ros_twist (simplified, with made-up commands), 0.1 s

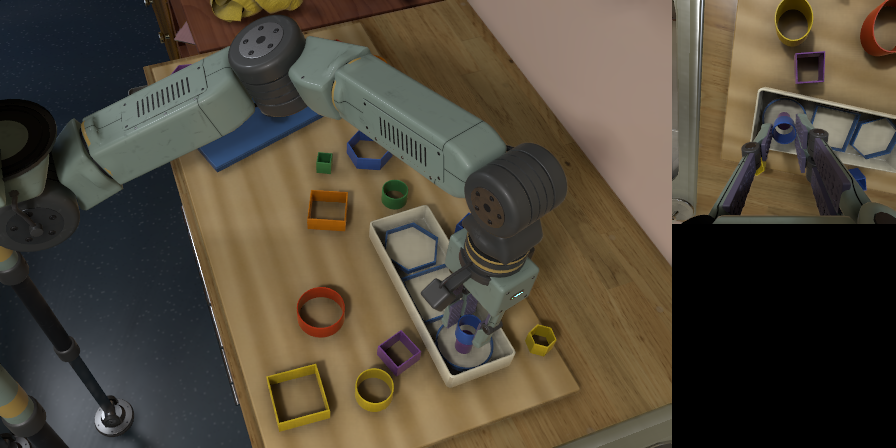R 696 -342 987, 0 0 -100, -24 97 0, 29. Base. Camera 402 -672 1727, 21 56 -80, 94 -34 1

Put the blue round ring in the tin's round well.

twist: {linear: {x: 0.000, y: 0.000, z: -0.020}, angular: {x: 0.00, y: 0.00, z: 0.00}}
gripper: {position: 0.026}
cmd_vel: {linear: {x: 0.000, y: 0.000}, angular: {z: 0.00}}
